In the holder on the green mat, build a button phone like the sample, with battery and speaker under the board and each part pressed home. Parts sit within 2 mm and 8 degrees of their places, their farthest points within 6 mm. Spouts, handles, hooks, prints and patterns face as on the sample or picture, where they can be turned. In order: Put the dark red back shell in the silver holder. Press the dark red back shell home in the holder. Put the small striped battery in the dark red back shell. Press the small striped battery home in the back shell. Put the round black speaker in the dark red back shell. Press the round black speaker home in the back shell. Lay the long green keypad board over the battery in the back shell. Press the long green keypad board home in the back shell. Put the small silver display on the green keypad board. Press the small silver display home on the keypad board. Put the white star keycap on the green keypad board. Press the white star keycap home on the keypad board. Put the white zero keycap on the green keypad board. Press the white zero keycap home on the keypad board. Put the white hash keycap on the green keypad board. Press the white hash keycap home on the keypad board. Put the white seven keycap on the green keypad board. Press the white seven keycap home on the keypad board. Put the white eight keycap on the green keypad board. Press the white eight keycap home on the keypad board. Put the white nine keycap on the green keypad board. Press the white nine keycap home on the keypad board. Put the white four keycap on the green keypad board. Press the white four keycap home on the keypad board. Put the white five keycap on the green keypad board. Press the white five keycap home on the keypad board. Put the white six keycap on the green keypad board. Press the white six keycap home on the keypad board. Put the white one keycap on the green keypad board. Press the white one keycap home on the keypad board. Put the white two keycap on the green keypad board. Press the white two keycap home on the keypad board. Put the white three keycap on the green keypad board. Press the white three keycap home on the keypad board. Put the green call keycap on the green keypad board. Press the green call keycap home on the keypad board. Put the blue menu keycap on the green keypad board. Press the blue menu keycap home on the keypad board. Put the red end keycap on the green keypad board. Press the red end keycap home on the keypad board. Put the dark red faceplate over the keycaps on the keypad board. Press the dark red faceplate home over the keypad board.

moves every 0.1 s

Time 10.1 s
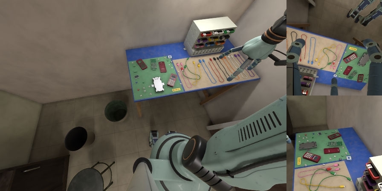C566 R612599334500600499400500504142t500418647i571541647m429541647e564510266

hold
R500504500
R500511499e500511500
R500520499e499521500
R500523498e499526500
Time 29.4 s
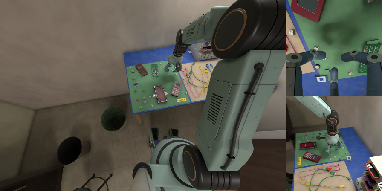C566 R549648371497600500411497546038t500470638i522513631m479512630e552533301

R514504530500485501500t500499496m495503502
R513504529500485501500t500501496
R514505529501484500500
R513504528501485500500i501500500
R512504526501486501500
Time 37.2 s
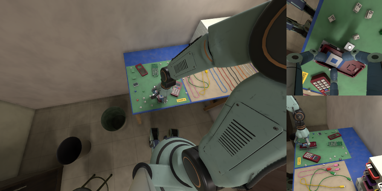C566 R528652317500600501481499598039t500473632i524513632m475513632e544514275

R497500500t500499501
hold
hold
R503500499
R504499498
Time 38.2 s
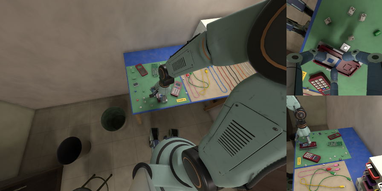C566 R525650319500600500481500598040t500472633i524514632m475514632e543514274

R497505502
R500506500
R501507500
R500504500
R500501500
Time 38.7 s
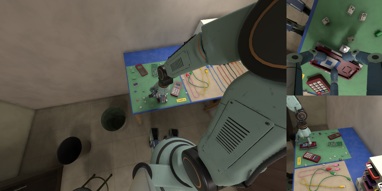C566 R525652319500600500481500598040t500472632i524514632m476514631e542515277

R500496500t500499501
R500492500m499500501
R500490499
R500491500
R500494500
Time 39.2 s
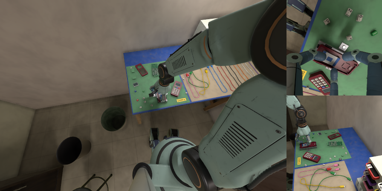C566 R525648319500600500481500598041t500472633i524514632m475514632e543514274

hold
R500500500
hold
R500499501t500505500i496498500m504498500
R503495505500498500500
R508492513500495500500t500505500i496498500m504498500
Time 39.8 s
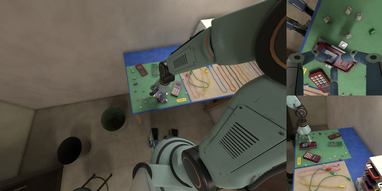C566 R526647320500600500479500598034t500475633i522513632m478513633e544513273

R517495530500490500500t500503500i496498500m504498500
R526500545500485500500t500499500i499499500m501500500
R532505554500481499500t500501498i496497498m505498498
R534507559500479499500t500502500i499499500m502499500
R535507561501479500500t500503499i496498498m504497498
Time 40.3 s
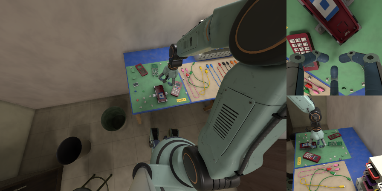C566 R541648347500600499449501586025t500479632i518510632m483510632e547520286

R535507561501479500500t500501501i500500501m499500501
R536507560501479499500
R534507558501480499500
R530507552501482500500
R525508543501485500500
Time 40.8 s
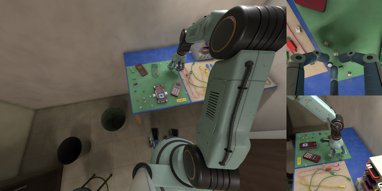C566 R558651375500600499424501564025t500479633i517510632m482510632e554538305

R517508529501490499500
R509508516501494499500
R503505506
hold
hold
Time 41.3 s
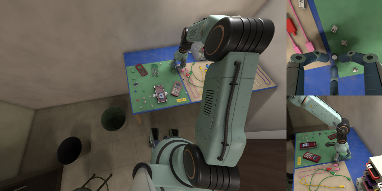C566 R563654384500600499417501556025t500479633i517510632m482510632e557545310

hold
R499505501500499500500
R499509501
R500509500
R500506500
